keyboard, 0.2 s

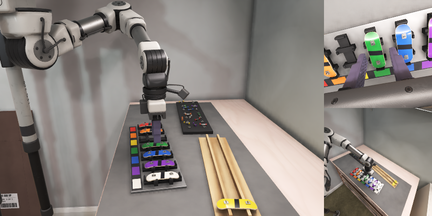R -24 311 676, 0 100 0, 14 0 -99, 40. Base. Camera 375, -1 31 95, 100 2 0

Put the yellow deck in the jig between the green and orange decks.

> d22 r18 s35 e1 x3
